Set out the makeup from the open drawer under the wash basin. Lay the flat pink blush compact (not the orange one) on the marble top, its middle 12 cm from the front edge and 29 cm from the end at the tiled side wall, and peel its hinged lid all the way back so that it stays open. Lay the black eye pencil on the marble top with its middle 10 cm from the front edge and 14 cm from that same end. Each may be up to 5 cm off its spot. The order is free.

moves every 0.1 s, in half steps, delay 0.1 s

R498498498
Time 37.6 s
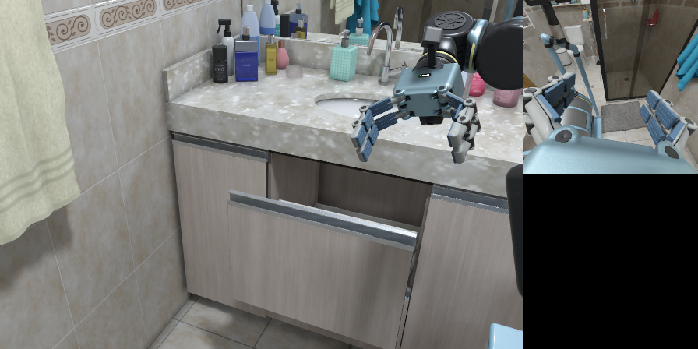C529 R548570395455536418421526555120

R499502506502502502500
R499506518507504505500
R502512545515506510500
R502518571524510518500
R502526595531512523500
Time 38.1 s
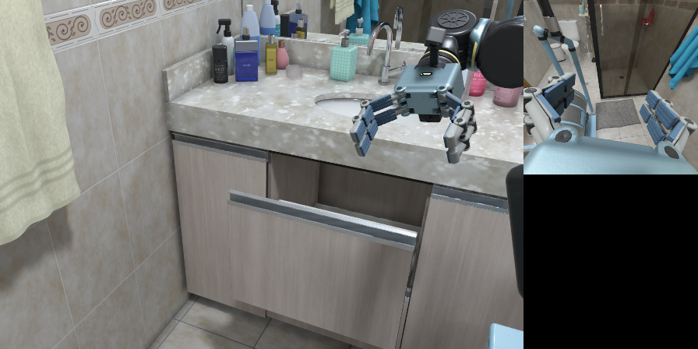C529 R549572403449539423421515560120

R503530606537514524500
R502530613541512522500
R503530616543510521500
R503532618544506517500
R503532616544504515500
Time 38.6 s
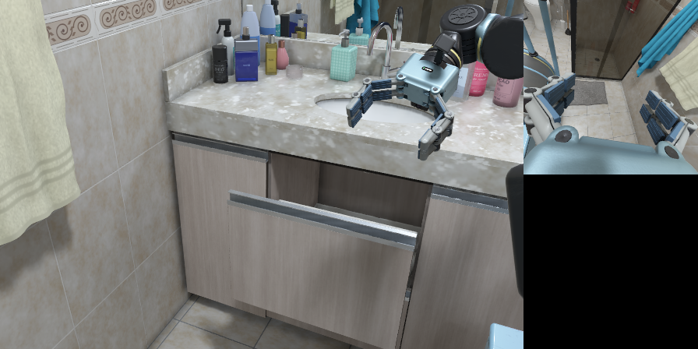C529 R550580432434550443427478565120

R503532616547502513500
R505530616547500511500
R505530618547498509500
R503530618547496507500
R503532616548492505500
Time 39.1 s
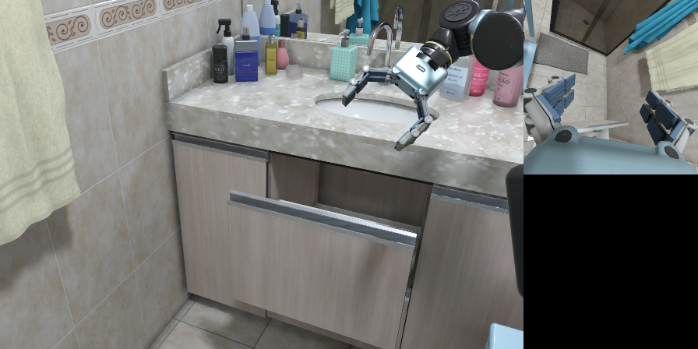C529 R551588462429561464430448549120

R505532616548490503500
R503534616546488501500
R501536615546486501500
R500544613547484499500
R496552609547482497483
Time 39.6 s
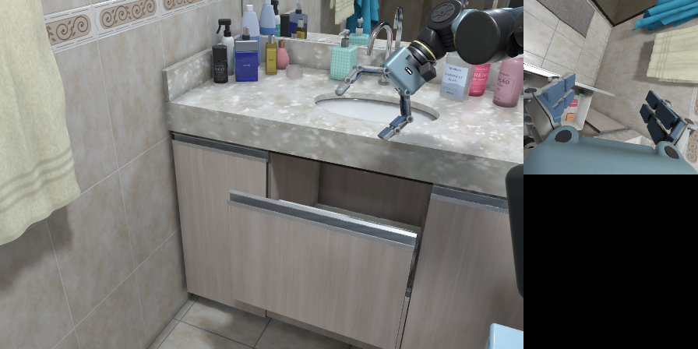C529 R552597491431570481428433516120

R489562601545480495500
R484570595545476495463
R480580584545474495500
R475588573546470493494
R471596562546468491500
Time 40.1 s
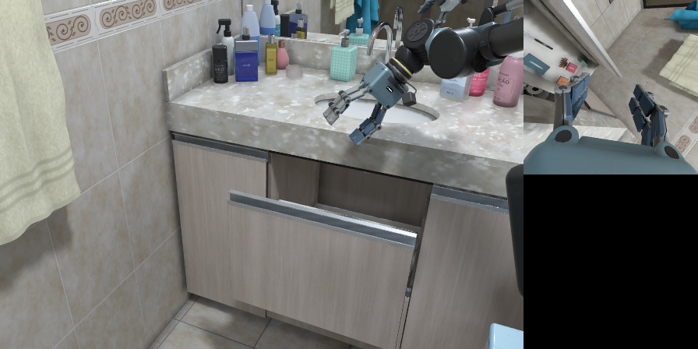C529 R548616514436576495427437474081

R466602552544466490500
R464606539542464490500
R461608533542462490500
R459608528542462488500
R460608526542462488500
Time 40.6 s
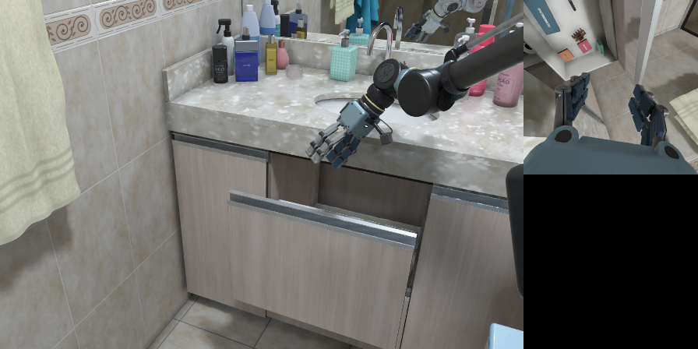C529 R539643525442581505439460432081

R460606524542460488500
R460606524540460488500
R458608524536462487500
R460608524532468489500
R460606522525474492500
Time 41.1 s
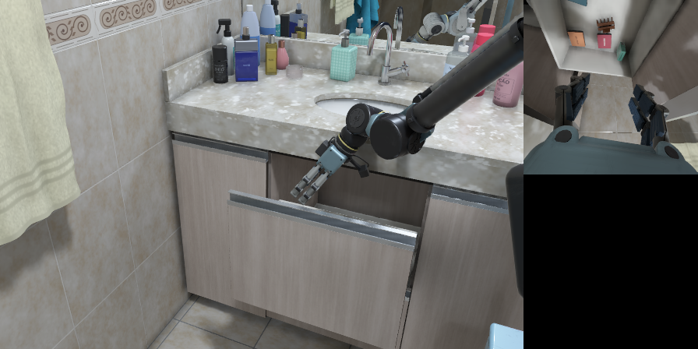C529 R529671531447583514464492407081

R460606522515484494500
R458608522507490497500
R456608522
R456606522500498498500
R455606520500498498500
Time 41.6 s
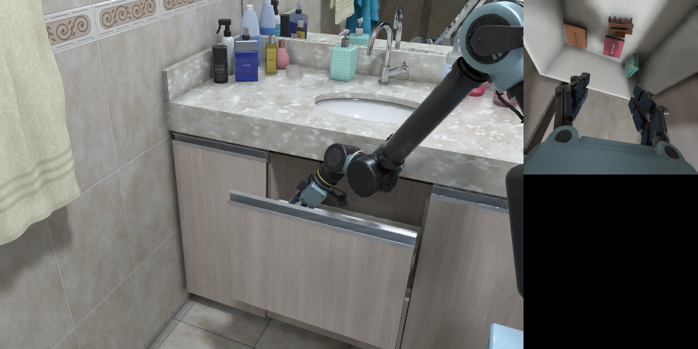C529 R518699537447584515473500404081

R457602518500496500500
R461596517
R470584514
R476568511
R485546506
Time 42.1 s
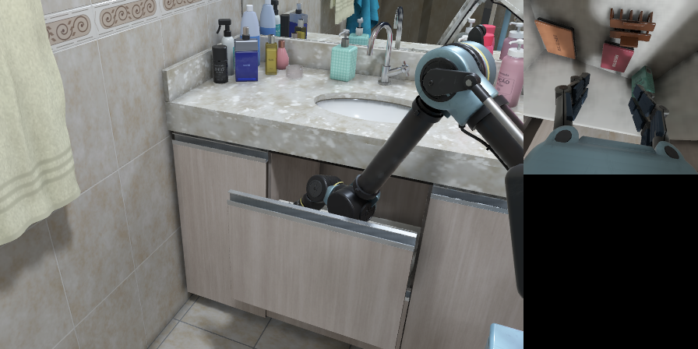C529 R510723541447583514474500403082

R490528503
R494514501
hold
R498500500500498498500
hold
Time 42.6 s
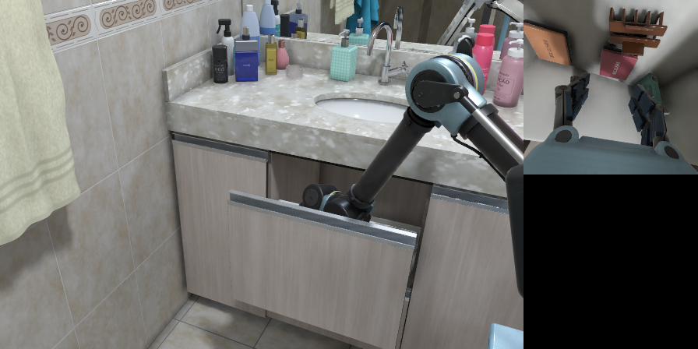C529 R508727542447584515474500403082

hold
R498500500500500500495
R500502498
R503504496
R498498500
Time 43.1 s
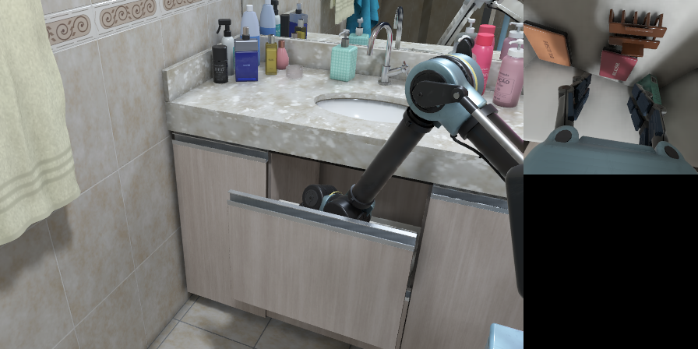C529 R509728541447584515474501403077

hold
hold
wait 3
R498492500500500500500
R498488500500500500472
hold
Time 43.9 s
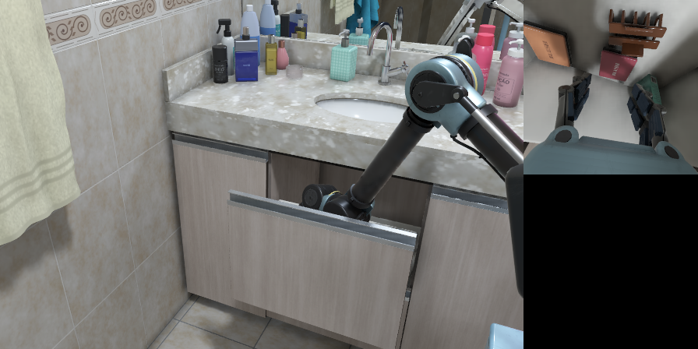C529 R509727542448584514474500404076

R498494498
hold
hold
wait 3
R498496500
hold
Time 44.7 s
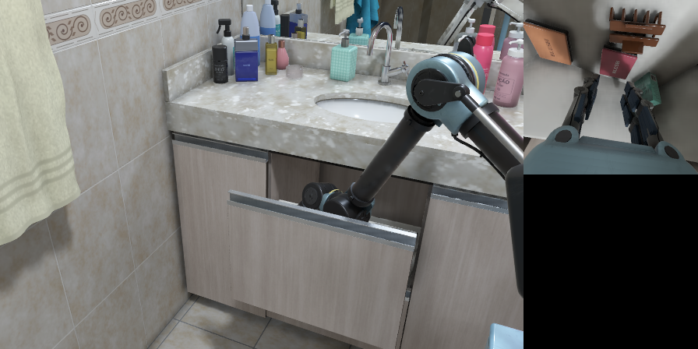C529 R509726541448584514474500403049

hold
hold
R500498498500500502507
R505498497500500502521
R509500495
R511504494502500500511
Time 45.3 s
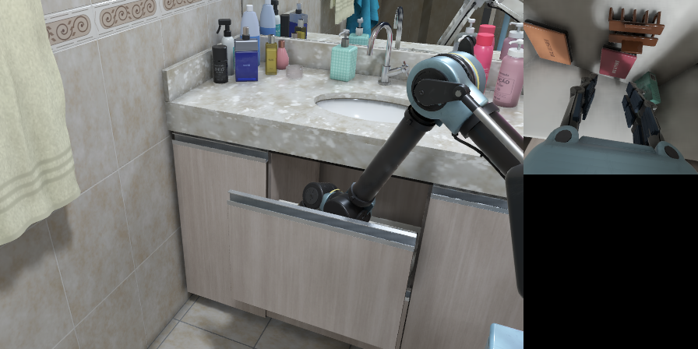C529 R509726541447584514474499404070

R511510494
R509516495
R504518499
R500516500
hold
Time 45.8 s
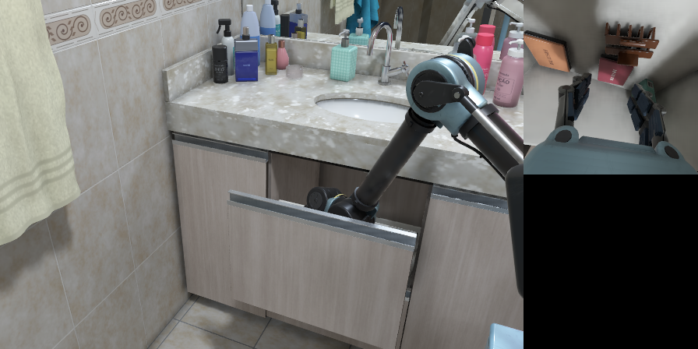C529 R511729540447583515474500404077

hold
R500498498
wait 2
R498500498
R498506498
R500510500
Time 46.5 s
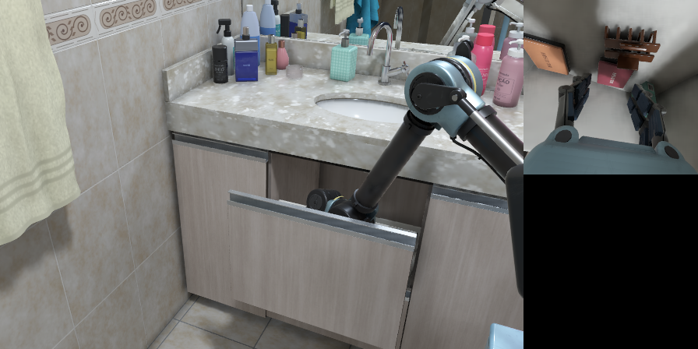C529 R511730540447584515474500404077

R500510500
R500510500
R498510498
R500512500
R500510500
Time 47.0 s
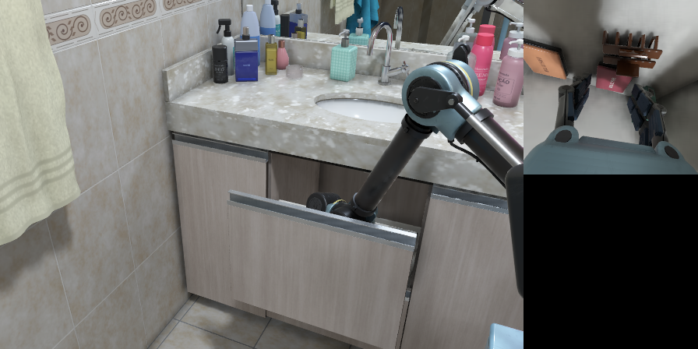C529 R511733540447583515474500404077

R500510500
R498510498
R498512498
R500498500
hold
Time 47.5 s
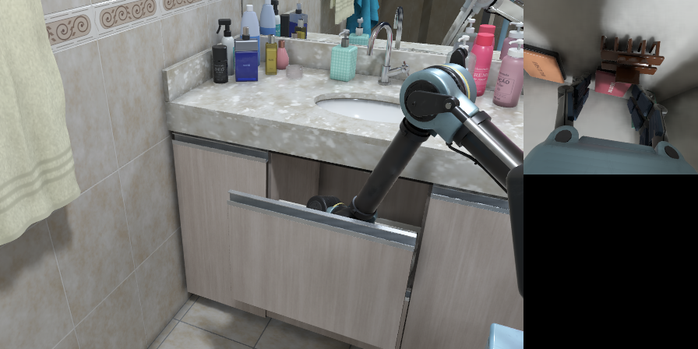C529 R511735540447583515474500404078

hold
hold
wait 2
R498494498
R498490498500498500490
R498490498500498500472
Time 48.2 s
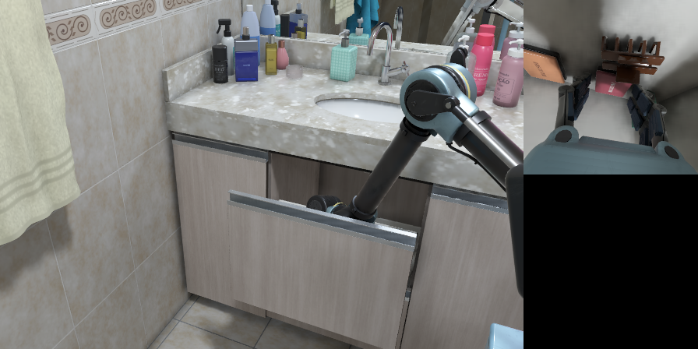C529 R511735540447584515474500404076

R500496500500500500500
hold
hold
hold
R498492500
R500480498
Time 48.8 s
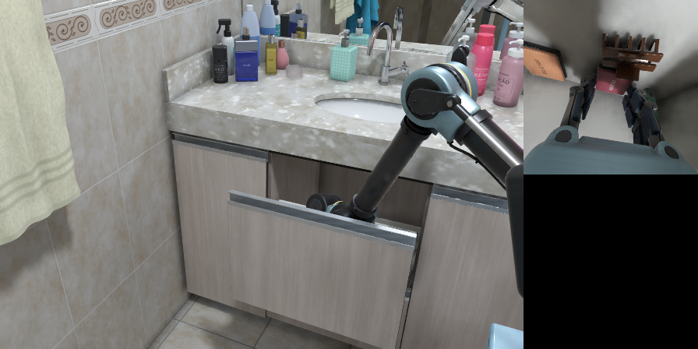C529 R511734540447584514474500403057

R501454496
R503428494
R505400491
R508384489
R508374489
